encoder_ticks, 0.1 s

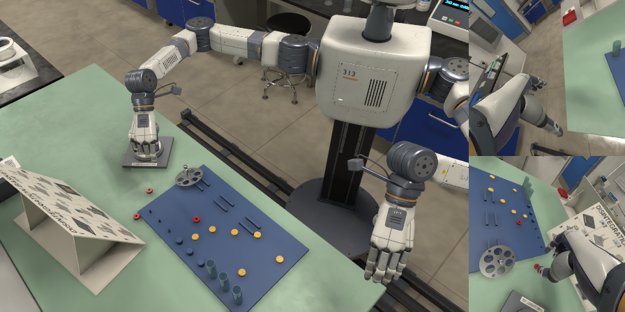R joints 99 100 -95 96 109 -59 -33, 446 -549 155, 4 2 -100, 92 39 5, 21, tips 15 22 124, 15 72 125, 6 44 74, -10 40 66, -22 39 59. L joints 79 31 -60 100 51 -97 56, 608 112 230, 0 0 -100, -100 0 0, 96, tips 15 12 123, 21 -106 124, 4 -106 125, -13 -107 122, -28 -104 102. Torso joints 634. Base. Camera 1084 14 1008, -61 -28 -74, -37 93 -6
3170,3185,966,3135,3289,1377,1677,21,15,22,124,15,72,125,6,44,74,-10,40,66,-22,39,59,2951,2396,1366,3188,2629,941,2687,96,15,12,123,21,-106,124,4,-106,125,-13,-107,122,-28,-104,102,634,0,0,2048

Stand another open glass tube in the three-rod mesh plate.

3146,3106,974,3169,3224,1432,1810,21,15,22,124,15,73,125,6,44,75,-10,40,66,-21,39,59,2951,2396,1366,3188,2629,942,2687,96,15,12,123,21,-106,124,4,-106,125,-13,-107,122,-28,-104,102,634,0,0,2048
